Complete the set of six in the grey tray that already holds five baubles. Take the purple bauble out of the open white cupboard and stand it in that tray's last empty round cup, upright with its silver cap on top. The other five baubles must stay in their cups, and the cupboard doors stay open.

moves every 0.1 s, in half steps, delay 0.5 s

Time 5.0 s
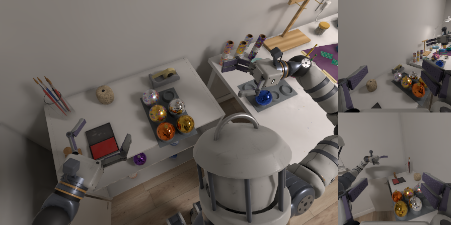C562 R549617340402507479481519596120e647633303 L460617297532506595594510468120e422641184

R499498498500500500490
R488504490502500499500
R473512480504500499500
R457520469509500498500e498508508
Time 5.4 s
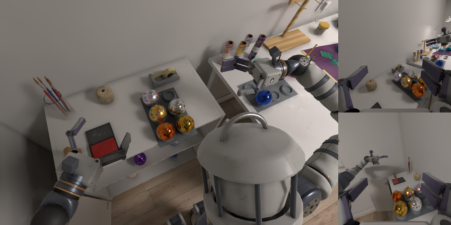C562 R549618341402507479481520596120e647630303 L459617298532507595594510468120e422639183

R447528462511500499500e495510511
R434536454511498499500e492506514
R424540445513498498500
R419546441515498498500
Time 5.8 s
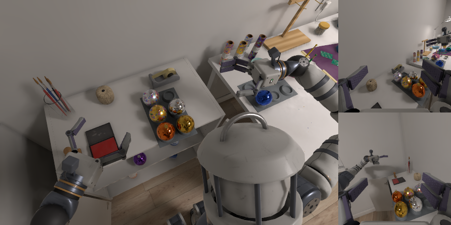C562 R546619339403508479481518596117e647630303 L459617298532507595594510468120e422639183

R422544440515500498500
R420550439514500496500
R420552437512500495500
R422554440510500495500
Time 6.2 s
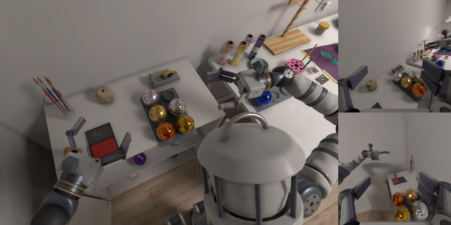C562 R532626329403511479480510597110e644630306 L459617298532507595594510468120e422639183

R426556441510500495500
R424558438510502495500
R426560439510502493500
R428562439509502492500
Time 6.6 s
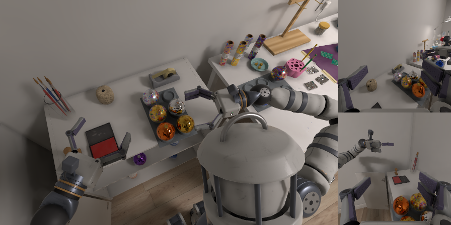C562 R515636316403515479479501598110e636626314 L459617298532507595594510468120e422639183

R430566440507504492500
R432568439505504491500
R436570442505506489500e372498519 L500500500500500500500
R438576442503508488500e366504509
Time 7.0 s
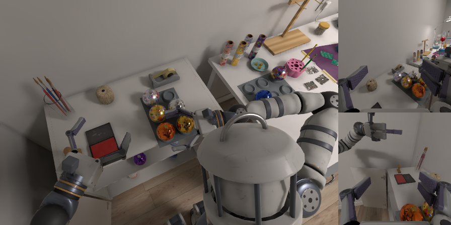C562 R499648304404521481480494598110e619622324 L459617298532507595594510468120e422639184

R441578445501508488500
R445584446500510485500 L500500500
R448588449498512485500
R453592453496516484500
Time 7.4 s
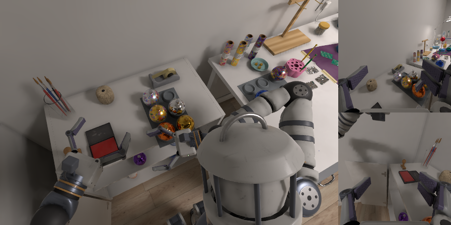C562 R484663291405528485482492598110e593622331 L459617298531507595594510468120e422639184

R458596459494518484500
R466602465492522483500e410564459
R474608474490524483500
R486610485489528482500
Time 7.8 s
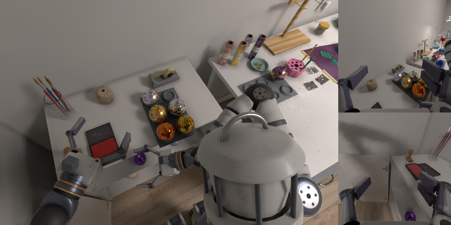C562 R472680280407537491488493599110e567628329 L459617298531507595594510468120e422639183

R494610498488532484500
R506608516486534485500
R513604533485534487500e501570482
R523594550486532490500e515556492
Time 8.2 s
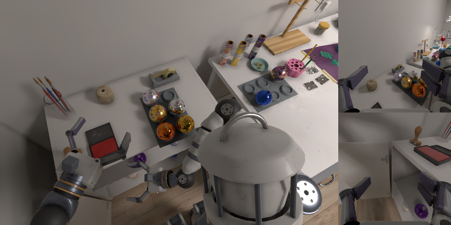C562 R464701273412547503503499600110e548642321 L459617298531507595594510468120e422639184

R529584565488530490500
R532572576488528490500
R531560580490522493500
R528544575493516494500
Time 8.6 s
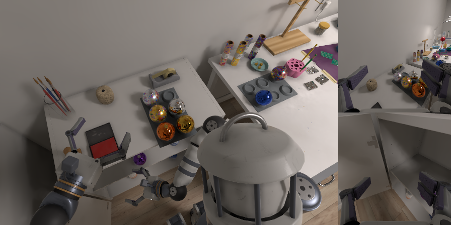C562 R465724276420557517526508596110e544659315 L459617298531507595594510468120e422639184

R522530567495512494500
R516520553497508497500
R512512537499506498500
R506506521
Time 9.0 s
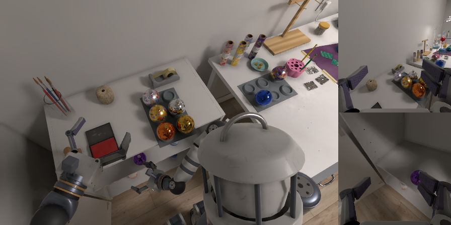C562 R471740291428564527545514588110e552667317 L459617298532507595594510468120e422639183

R502502509
hold
hold
hold
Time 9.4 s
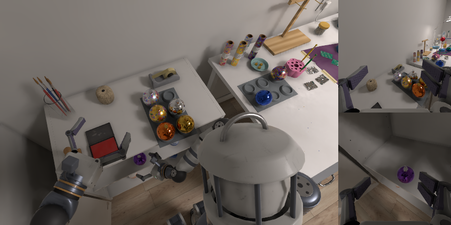C562 R475745302431566530551515584110e557668320 L459617298532507595594510468120e422639183

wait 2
R498512501
R494524505499502502500
R490538507501502502500
R486546511502504501500
R483552516503506497500
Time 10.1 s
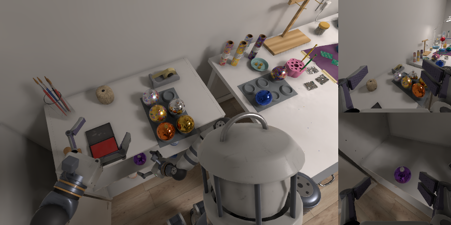C562 R475745304432566531552514584110e557668320 L459617298532507595594510468120e422639184

R480556519502506492500
R479554523500504492500
R478546525498504491500
R482538526495504494500
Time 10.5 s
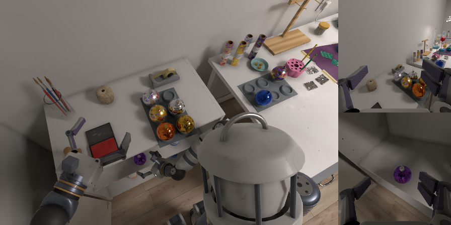C562 R473751305432566532553514584110e556673317 L459617298532507595594510468120e422639184

R483532522494502498500
R488526521494500500500
R488522519494498500488
R491518516494498500500
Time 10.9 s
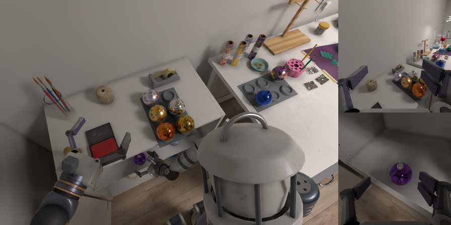C562 R469763309436568535556511582110e551679309 L459617298531507595594510468120e422639184

R495512511494498500500
hold
R499502502
hold
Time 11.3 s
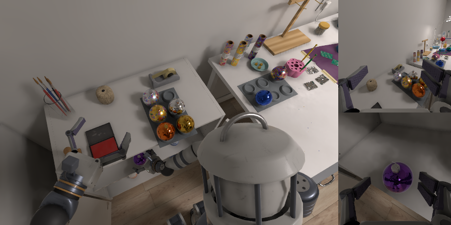C562 R465770314437571533557514581110e549682305 L459617298531507595594510468120e422639184

R500500500500500500479
R500500500
hold
hold
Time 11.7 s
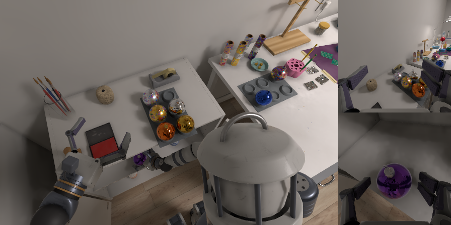C562 R464772316437572529556517581101e548683304 L459617298532507595594510468120e422639184

hold
hold
R500492492501502502500
R499484483501502504500
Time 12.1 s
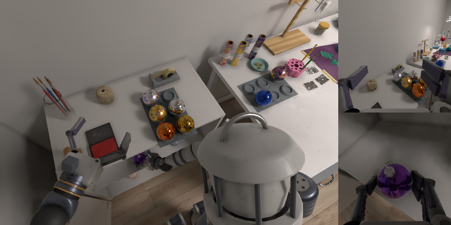C562 R464772316437572529556517581079e548683304 L459617298532507595594510468120e422639184

R498474477500502506500
R500468473500502508500e507486519
R501458467500502508500e508482523
R504450459498502508500
R507438454493502508500
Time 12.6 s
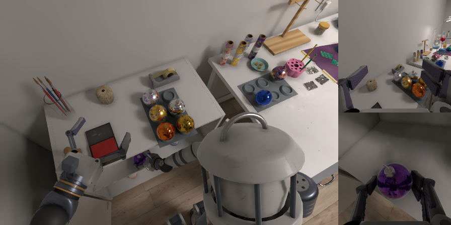C562 R464770314436571530557517581079e549683305 L459617298532507595594510468120e422639184

R510430451490502507500
R515420448488502507500
R518412447484502506500
R517406449482500503500
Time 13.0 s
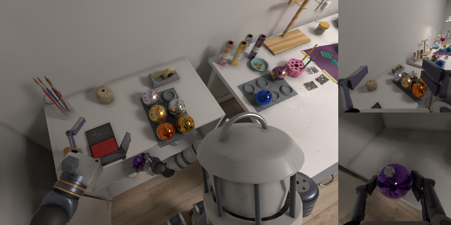C562 R465761307433567531557521579079e551679310 L459617298532507595594510468120e422639184

R518404451480500503500e510446530
R521402458481500501500
R521398464483500501500
R519396472485498500500
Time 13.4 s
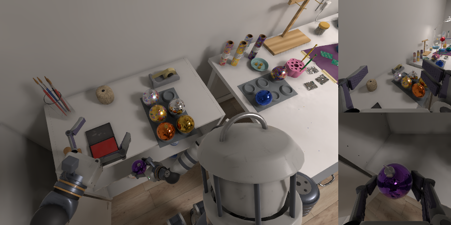C562 R468744296430566526557531576079e555672317 L459617298532507595594510468120e422639184

R515392477488498499500
R512390489492498498500
R509392498
R507390510502498501500e514408510
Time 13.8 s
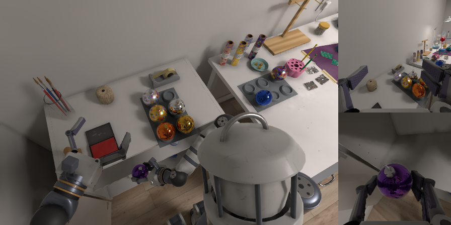C562 R473723287429568517557541571079e557661323 L459617298532507595594510468120e422639183

R505390520506496500500e521406508
R503390532511496499500e530408505
R502398542513498500500e534418499
R503402553515498500500
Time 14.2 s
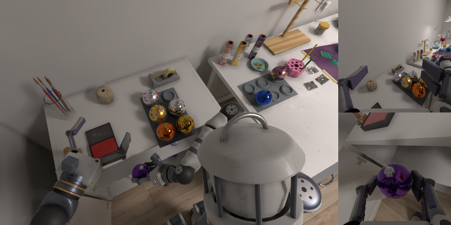C562 R476700284429570512556545569079e560645327 L459617298532507595594510468120e422639183

R506406564515498498500
R510412574517498499500
R512420579517496499500
R517430586518498497500
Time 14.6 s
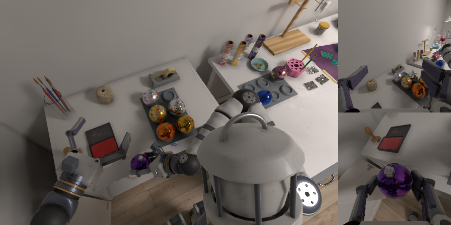C562 R477677291429569516555540573079e565626328 L459617298532507595594510468120e422639183

R523438592516498496500
R528450596513498498500
R531460601511498497500
R535472602510498495500
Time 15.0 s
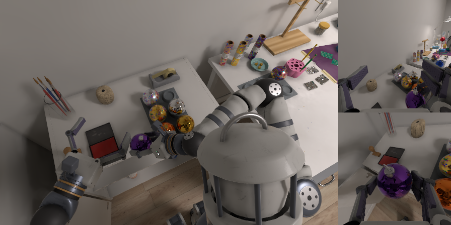C562 R479659305430568522554530579079e577614327 L459617298532507595594510468120e422639184

R537482602510498495500
R539496603507498496500
R541510604504498495500
R540526599501496496500
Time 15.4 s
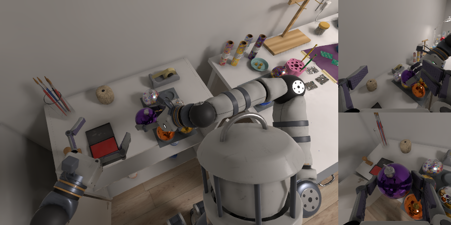C562 R485648326431567527553521582079e590612327 L459617298532507595594510468120e422639183

R538540592501496496500
R533548578499496496500
R527550564497496497500
R521550550497496497500
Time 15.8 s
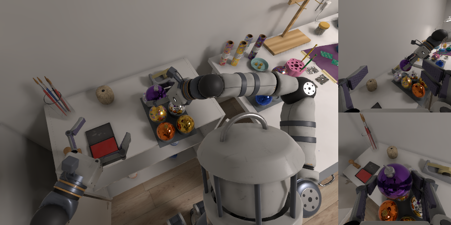C562 R493646348433568529551515584079e598616328 L459617298532507595594510468120e422639183

R516544538498496499500
R511534526498498499500
R508524517
R504512507
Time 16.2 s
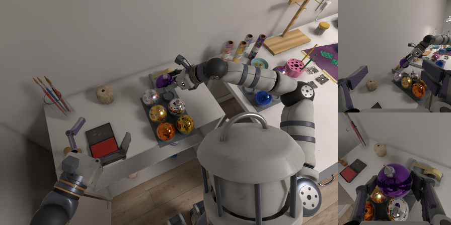C562 R500656365433570525548516586079e602624330 L459617298532507595594510468120e422639184

R501506502
hold
R500500500
hold
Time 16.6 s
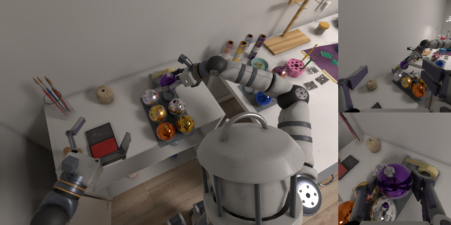C562 R503663371433571522547517587079e602628331 L459617298532507595594510468120e422639184

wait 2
R501512502
R501524504
R503536505
R503542503
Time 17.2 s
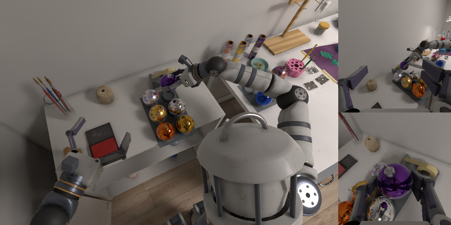C562 R503664372434571522547517587079e603629331 L459617298532507595594510468120e422639184

R503542503
R501540502
R501534502
R500530500e499522502
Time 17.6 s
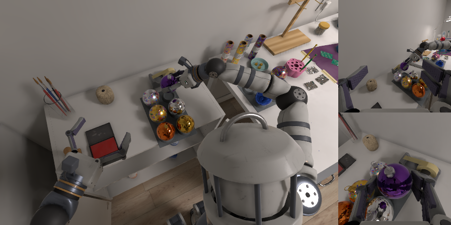C562 R503669372434571522547517587079e603631331 L459617298532507595594510468120e422639184

R501524498e499518502
R501522498
R500516500
R500512500
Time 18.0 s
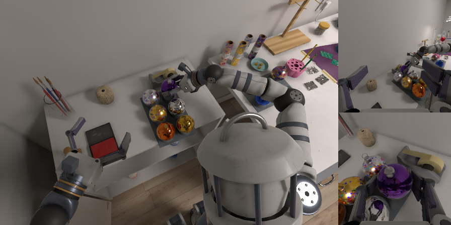C562 R504677373434571522547517587079e603634331 L459617298532507595594510468120e422639184

R500506500
R500502500
hold
hold
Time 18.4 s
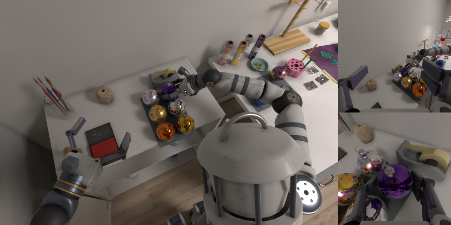C562 R504682373434571522547517587079e603637332 L459617298532507595594510468120e422639184

R500500500498498499508
hold
R500500500500500500500
hold
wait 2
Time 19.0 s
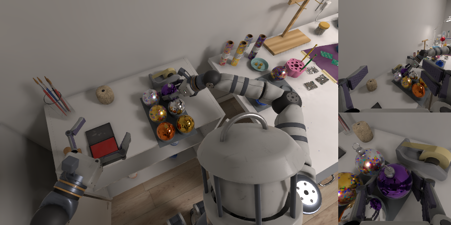C562 R504682373433571522547517587079e603638332 L459617298532507595594510468120e422639184

R504496499
R511488497
R518478495
R525470493
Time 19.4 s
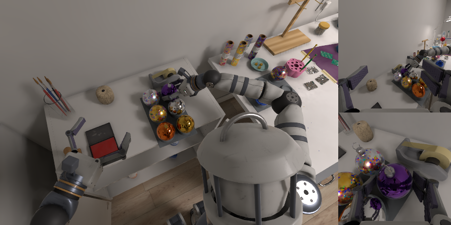C562 R504682373434571522547517587087e603638332 L459617298532507595594510468120e422639184

R534462491498498501500
R540452493495498503500
R545442494491498502500
R551430498489496503500
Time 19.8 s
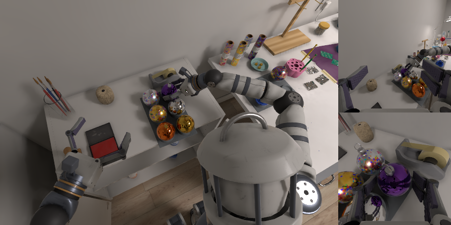C562 R506680372433571522547517587087e605636331 L459617298532507595594510468120e422639184

R549428502486494504533
R544432507486494506500
R533442510484496506500
R524454509486496504500
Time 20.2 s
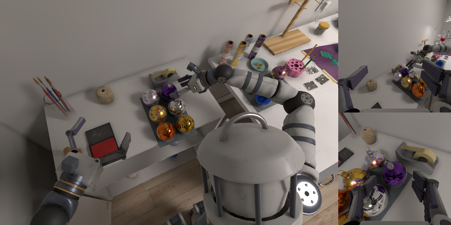C562 R514670371432571519546520587087e613633329 L459617298532507595594510468120e422639184

R515470506491496504500
R505486504
hold
hold
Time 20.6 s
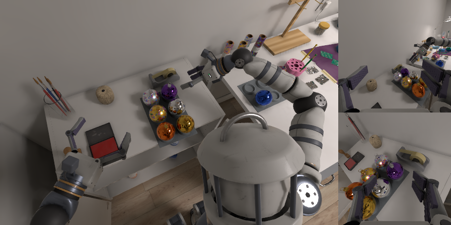C562 R524656372429570510542531585095e617630327 L459617298532507595594510468120e422639183

hold
hold
hold
hold
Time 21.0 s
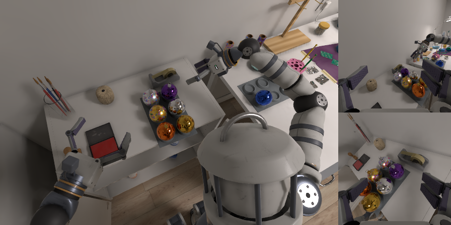C562 R526652372428569506540535585120e617630327 L459617298532507595594510468120e422639184

hold
hold
hold
hold
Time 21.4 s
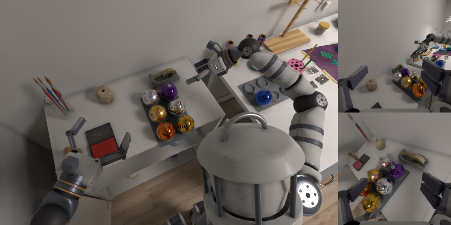C562 R526652372428569506540535585120e617630327 L459617298532507595594510468120e422639184

hold
hold
hold
hold
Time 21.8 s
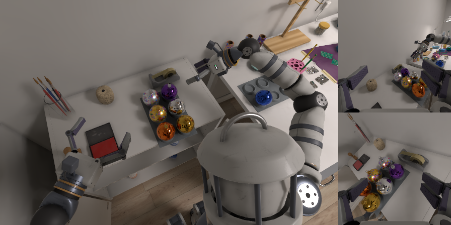C562 R526652372428569506540535585120e617630327 L459617298532507595594510468120e422639184

done
